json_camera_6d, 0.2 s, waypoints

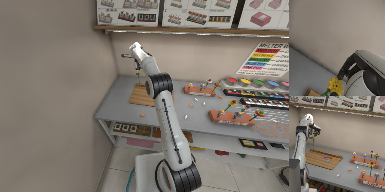R -55 -241 962, 0 70 71, 19 -70 69, 24, tips 25 35 154, 24 95 157, 9 64 89, -15 61 80, -31 59 72. Base. Camera 688, 0 -71 -71
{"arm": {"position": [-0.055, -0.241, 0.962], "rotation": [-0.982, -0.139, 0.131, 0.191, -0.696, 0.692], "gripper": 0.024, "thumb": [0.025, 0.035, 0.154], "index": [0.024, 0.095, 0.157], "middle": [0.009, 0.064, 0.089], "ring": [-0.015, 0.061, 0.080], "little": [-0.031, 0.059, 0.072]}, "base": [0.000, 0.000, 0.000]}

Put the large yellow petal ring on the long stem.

{"arm": {"position": [-0.055, -0.228, 0.975], "rotation": [-0.982, -0.138, 0.132, 0.191, -0.696, 0.692], "gripper": 0.008, "thumb": [0.025, 0.040, 0.153], "index": [0.024, 0.090, 0.155], "middle": [0.009, 0.063, 0.089], "ring": [-0.015, 0.061, 0.080], "little": [-0.030, 0.059, 0.073]}, "base": [0.001, 0.001, 0.000]}
